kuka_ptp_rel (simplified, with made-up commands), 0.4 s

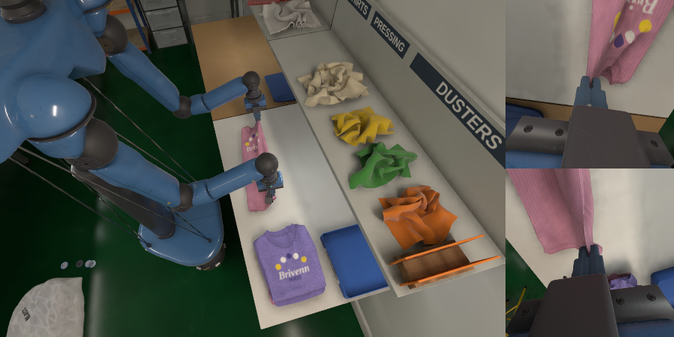R joints -1 11 103 -1 -109 -85, 513 -208 107, 10 -1 -100, 99 -6 10, 4. L joints -2 16 96 0 -106 -92, 548 199 107, 10 -1 -99, -99 7 -10, 4. Torso joints 717. Base. Camera 380 -609 1002, 8 51 -86, 98 -21 -3

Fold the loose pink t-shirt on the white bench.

R: PTP_REL {A1 0.44, A2 5.55, A3 -12.17, A4 0.49, A5 1.92, A6 -0.29}
R: GRIP(0.0)
L: PTP_REL {A1 -0.08, A2 4.91, A3 -11.07, A4 0.03, A5 1.97, A6 0.05}
L: GRIP(0.0)
